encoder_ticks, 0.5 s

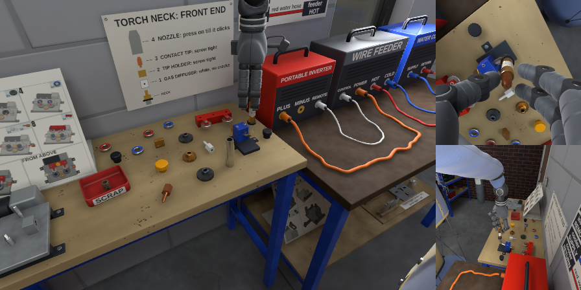R joints 122 30 -116 120 -69 19 43, 647 -98 998, 0 -1 -100, -71 71 0, 20, tips 0 -22 176, 15 21 178, -15 20 178. Torso joints 630. Base. Camera 183 326 1320, 66 -45 -60, -58 -81 -3
3435,2384,730,3411,1262,2268,2532,20,0,-22,176,15,21,178,-15,20,178,630,0,0,2048

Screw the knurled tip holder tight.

3466,2373,690,3424,1306,2275,1914,20,0,-22,176,15,21,178,-15,19,178,631,0,0,2048
